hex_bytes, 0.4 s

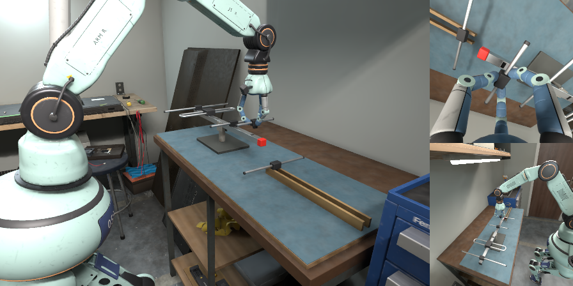R 130 241 861, 0 100 1, -47 0 88, 23, tips 0 -13 145, 19 11 146, -20 11 146. Base. Camera 396, 0 35 94, 100 0 0

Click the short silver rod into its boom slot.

87B7E18B9800800800F12800800800800800800800800800800800800
